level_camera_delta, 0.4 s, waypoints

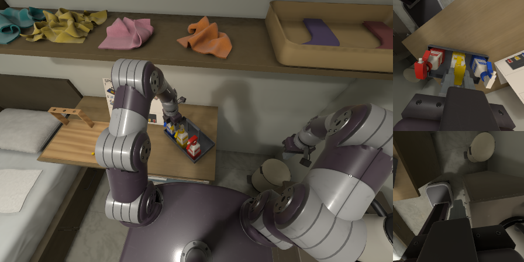R 403 625 278, 0 100 1, 99 0 -11, 0. L -118 667 468, 1 100 -1, -68 1 73, 22. Base. Camera 916, 0 84 55, 100 0 0

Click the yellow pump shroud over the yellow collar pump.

R500500500500500500501 L500503501500500500478 B500500500
